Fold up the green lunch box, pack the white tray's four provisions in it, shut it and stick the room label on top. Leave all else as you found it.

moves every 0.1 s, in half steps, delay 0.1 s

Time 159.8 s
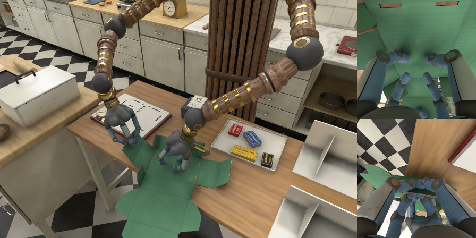C540 R441691437532590470587485547004t500488677i511499677m499511677r487500677e416608560 L486709426465593511541526413054t500536678i537500679m500463679r463500679e599590435

R542482488509498533500
R541488488511498534500 Lt500510504
R535496491510498535500
R529504493510496535500
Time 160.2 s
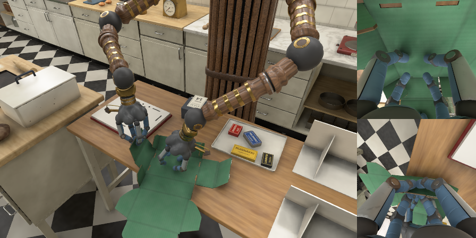C540 R450686435505597477587507548004t500488677i511499677m499511677r487500677e415598548 L486709426465593511541526413054t500536678i537500679m500463679r463500679e599590435

R518514495511496534500
R508524497511498534500
R500532500510498531500
R497536503510498526500t499509495i486503492m506490494
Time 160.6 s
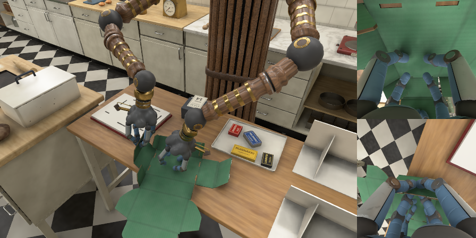C540 R452688434480597484582526551004t500488677i511499677m499511677r487500677e420593535 L486709426465593511541526413054t500536678i537500679m500463679r463500679e599590435

R495536502507498523500e531502455
R497532501505498518500
R500518500504500511500
Lt500511504
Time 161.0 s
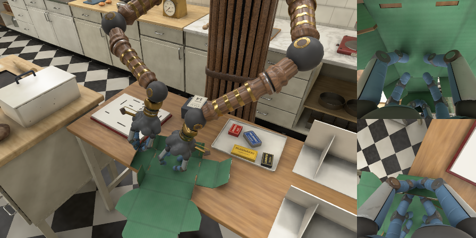C540 R450695435464592488576537554004t500488677i511499677m499512677r487500677e425593526 L486709426465593511542526413054t500536678i537500679m500463679r463500679e599590435

R502502501m507489493r514496491
hold
R502502501499500497500t499511493i483502489m507485491r518496489
R497498503498500490500t499518488i474502481m507476483r527496481
